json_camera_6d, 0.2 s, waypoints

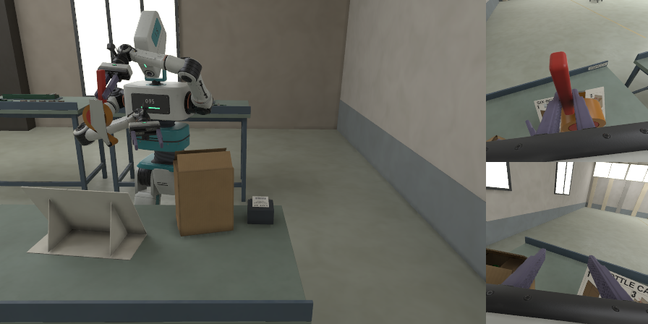R -382 -68 1538, 32 54 -78, -94 10 -32, 88. L -566 -267 1511, -22 81 -55, -97 -14 18, 22. Base. Camera 1592, 1 -94 -34
{"right": {"position": [-0.382, -0.068, 1.538], "rotation": [0.094, -0.835, -0.543, -0.942, 0.101, -0.319], "gripper": 0.088}, "left": {"position": [-0.566, -0.267, 1.511], "rotation": [-0.071, -0.574, -0.816, -0.974, -0.137, 0.181], "gripper": 0.022}, "base": [0.000, 0.000, 0.000]}

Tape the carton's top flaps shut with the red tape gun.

{"right": {"position": [-0.382, -0.069, 1.539], "rotation": [0.089, -0.833, -0.545, -0.944, 0.103, -0.312], "gripper": 0.088}, "left": {"position": [-0.566, -0.268, 1.512], "rotation": [-0.073, -0.577, -0.814, -0.974, -0.134, 0.183], "gripper": 0.000}, "base": [0.024, 0.003, 0.331]}
